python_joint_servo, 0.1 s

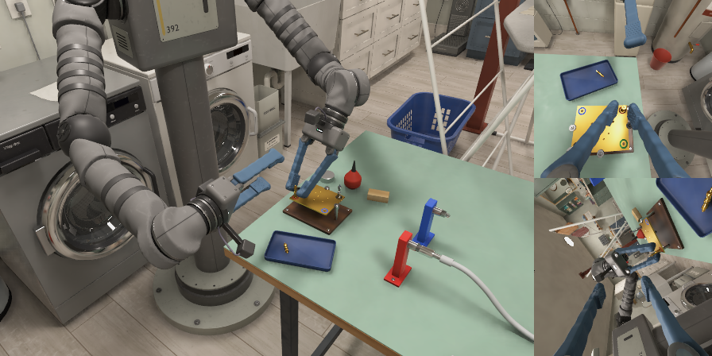R joints 49 26 -36 47 -92 120 -22, 589 -129 176, -22 97 -5, -37 -13 -92, 70. L joints 42 16 -41 85 -143 97 -75, 566 -27 70, 3 -62 -78, -100 -4 -1, 19. Camera 1124 -531 639, -65 49 -58, 62 78 -4
right.servo_j([0.863, 0.447, -0.632, 0.826, -1.599, 2.089, -0.384])
right.gripper.move(0.070)
left.servo_j([0.734, 0.275, -0.720, 1.485, -2.499, 1.691, -1.313])
left.gripper.move(0.019)

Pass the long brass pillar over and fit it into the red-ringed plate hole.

left.servo_j([0.757, 0.290, -0.719, 1.515, -2.491, 1.722, -1.296])
left.gripper.move(0.059)
